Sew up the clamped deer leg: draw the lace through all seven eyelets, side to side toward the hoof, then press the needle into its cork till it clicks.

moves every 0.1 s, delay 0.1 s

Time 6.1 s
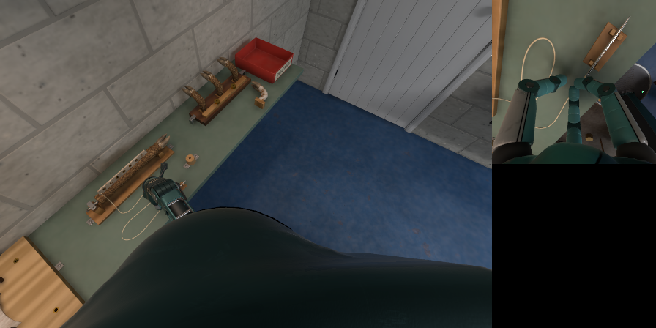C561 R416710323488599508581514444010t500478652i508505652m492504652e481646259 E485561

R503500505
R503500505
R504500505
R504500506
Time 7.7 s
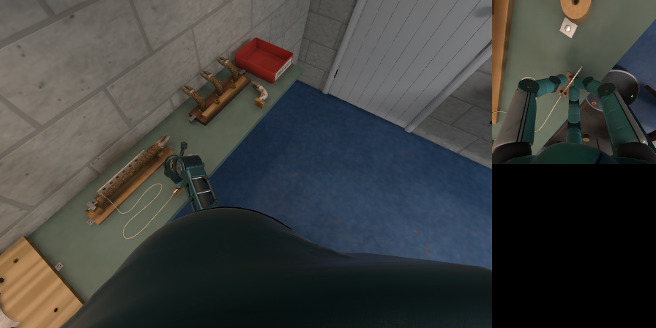C561 R433703342488599508581514444010t500478652i508504652m492504652e483644267 E485561

R503508502
hold
hold
hold
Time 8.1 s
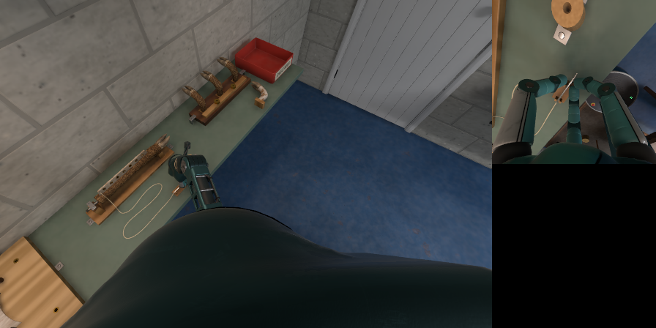C561 R435706343488599508581514444010t500478652i508504652m492504652e483644269 E485561

hold
R503504499500501499500
R504507498500502499500
R503509499
R501508500501501500500
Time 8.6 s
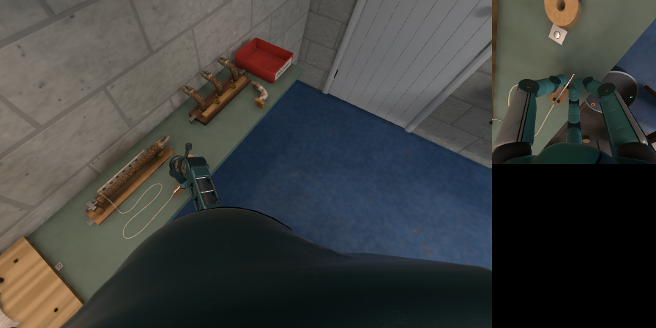C561 R436708343489599508580513442010t500478652i508504652m492504652e483644268 E485561

R499505501
R498503501
hold
R499500501
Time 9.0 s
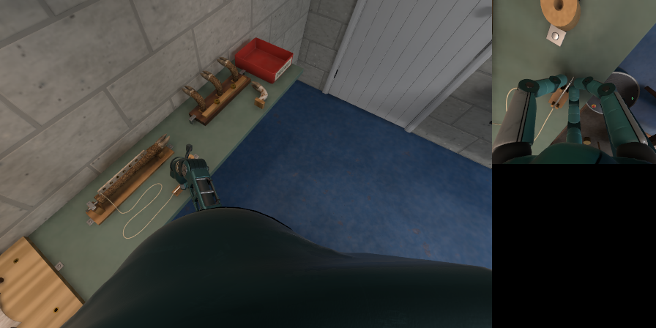C561 R436710343489599509580514442010t500478652i508504652m492504652e483644269 E485561

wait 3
Rt500502500
hold
Rt500502500
Rt500502500
Rt500502500
Rt500502500
Rt500502500
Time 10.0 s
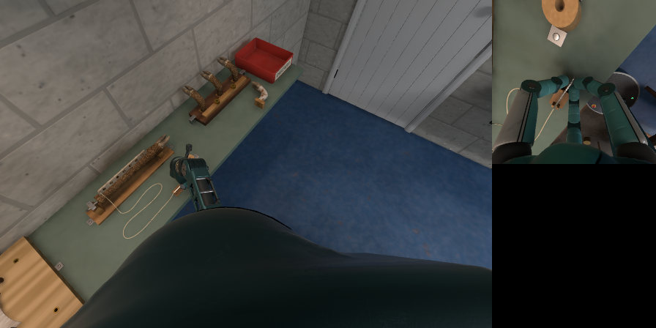C561 R435710343489599509580514442008t500482652i508504652m492504652e483644269 E485561

Rt500502500
Rt500502500
Rt500503500
hold
Rt500503500
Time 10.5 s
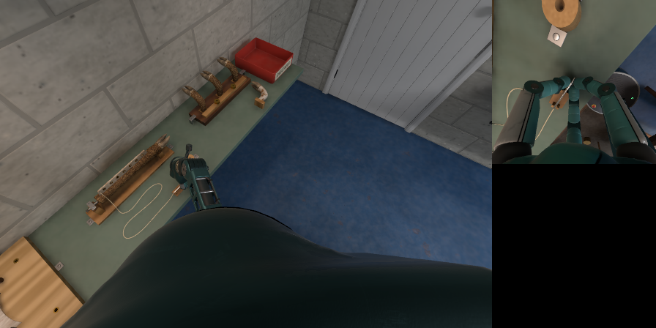C561 R435710343489599509580514442006t500484652i508504652m492504652e483644269 E485561

Rt500503500
Rt500503500
Rt500503500
hold
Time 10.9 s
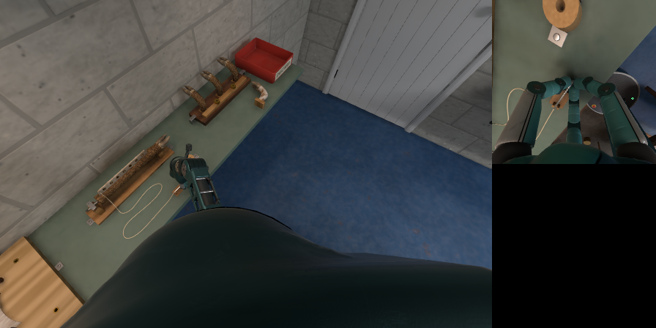C561 R435710343489599509580514442005t500486653i508504652m492504652e483644269 E485561

Rt500503499
Rt500504499i498499500
Rt500505499
R499500500t500505498i499499500
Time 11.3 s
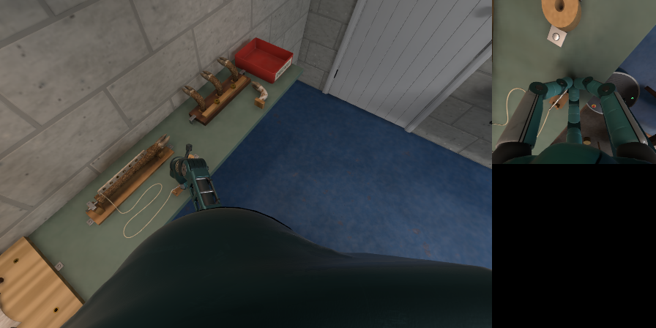C561 R435710343489599509580514442003t500489653i508504652m492504652e483644269 E485561

Rt500506497
Rt500507496i499499499
Rt500507496
Rm501499500
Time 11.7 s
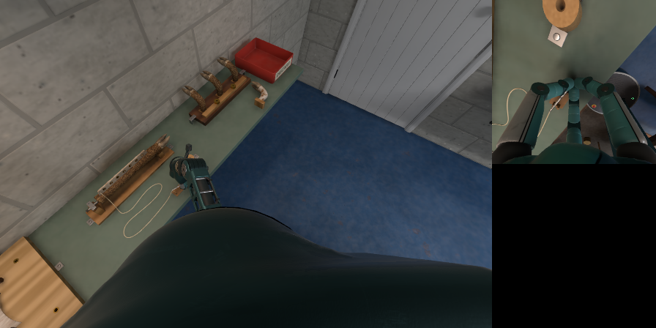C561 R435710343489599509580514442001t500492652i508504653m492504652e483644269 E485561

Rm502499500
Rt500505498
R500500500
R499500501
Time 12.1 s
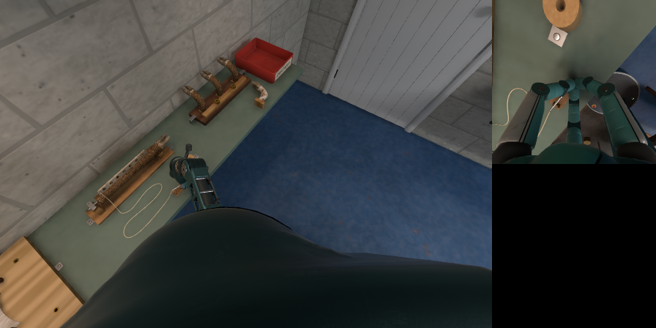C561 R435710343489599509580514442000t500493651i508505653m493504653e483644269 E485561

R498499501
R498499501
Rt500501499m500500499
hold
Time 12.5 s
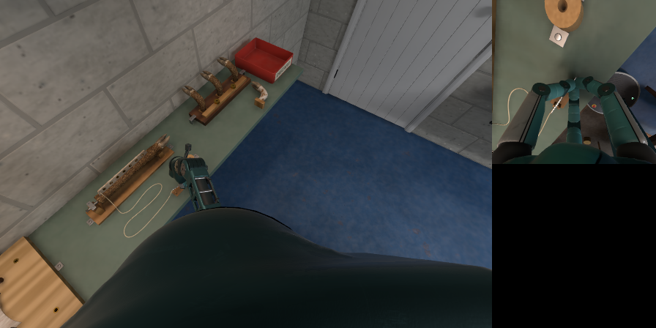C561 R435709344489599509580514442000t500494651i508505653m493504653e482643269 E485561

hold
Rm501500500
hold
hold
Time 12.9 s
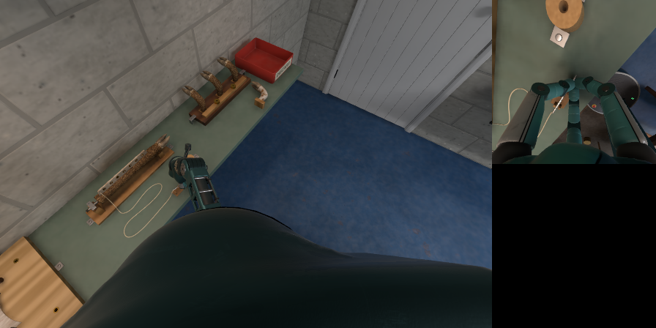C561 R435709344489599509580514442001t500493651i508505653m492505653e482643269 E485561

Rt500498500i499499500
hold
Rt500498500
Rt500498500
